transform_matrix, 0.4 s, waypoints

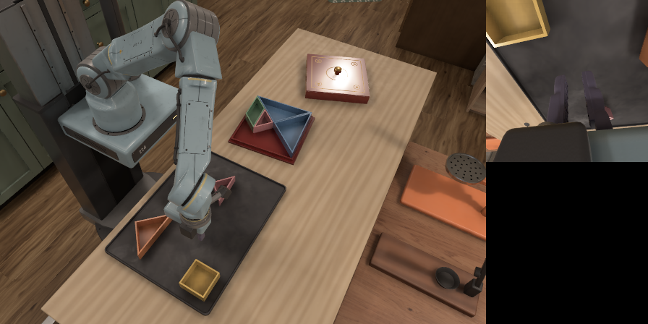R 528 -230 81, 0 0 -100, -100 -1 0, 17. Base. Camera 818 -542 881, -30 55 -78, 87 50 1
matrix: 0.008 -1.000 -0.003 0.528 -1.000 -0.008 -0.003 -0.230 0.003 0.003 -1.000 0.081; gripper: 0.017
base: 0.000 0.000 0.000

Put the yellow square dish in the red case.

matrix: -0.008 -1.000 -0.003 0.548 -1.000 0.008 -0.003 -0.306 0.003 0.003 -1.000 0.064
